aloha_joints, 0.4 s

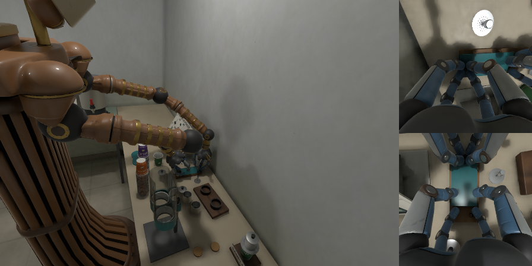R joints 7 75 -124 97 37 -71 -107, 627 84 48, 50 -3 -87, -66 -66 -35, 56, tips 0 -38 179, 37 0 179, 1 38 179, -38 0 179. L joints 13 77 -119 56 100 -65 84, 752 77 39, -14 1 -99, -75 -66 10, 12, tips 0 16 179, 16 0 179, 0 -16 179, -16 0 179. Torso joints 426. Base. Camera 237 -869 948, 40 77 -50, 91 -40 10
[0.218, 1.342, -2.073, 0.985, 1.747, -1.133, 1.471, 0.06, 0.000, 0.016, 0.179, 0.016, 0.000, 0.179, 0.000, -0.016, 0.179, -0.016, 0.000, 0.179, 0.114, 1.317, -2.168, 1.692, 0.653, -1.234, -1.864, 0.29, 0.000, -0.038, 0.179, 0.037, 0.000, 0.179, 0.001, 0.038, 0.179, -0.038, 0.000, 0.179, 0.426, 0.000, 0.000, 0.000]

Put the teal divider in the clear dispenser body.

[0.214, 1.330, -2.072, 0.970, 1.742, -1.128, 1.466, 0.06, 0.000, 0.016, 0.179, 0.017, 0.000, 0.179, 0.000, -0.017, 0.178, -0.016, 0.000, 0.179, 0.111, 1.311, -2.170, 1.684, 0.650, -1.230, -1.863, 0.29, 0.000, -0.038, 0.179, 0.038, 0.000, 0.179, 0.001, 0.038, 0.179, -0.038, 0.000, 0.179, 0.426, 0.000, 0.000, 0.000]
